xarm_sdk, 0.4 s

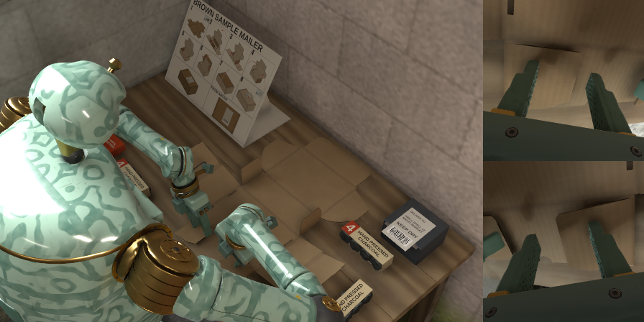R 327 -75 39, 1 33 -94, -1 -94 -33, 51. L 329 45 28, -1 -34 -94, -3 -94 34, 50. Base. Camera -156 -729 1283, 42 52 -74, 75 -66 -4
right.set_servo_cartesian([327.4, -74.8, 38.5, -160.6, -0.5, -0.8])
right.set_gripper_position(391)
left.set_servo_cartesian([329.3, 44.6, 28.3, 160.3, 0.0, -1.7])
left.set_gripper_position(384)
base.move(0.0, 0.0, 0.0)

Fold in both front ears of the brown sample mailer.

right.set_servo_cartesian([327.8, -69.8, 26.7, -160.4, -0.6, -0.8])
right.set_gripper_position(390)
left.set_servo_cartesian([329.8, 44.6, 26.4, 160.1, -0.1, -1.7])
left.set_gripper_position(386)
base.move(-0.1, 0.2, 0.0)
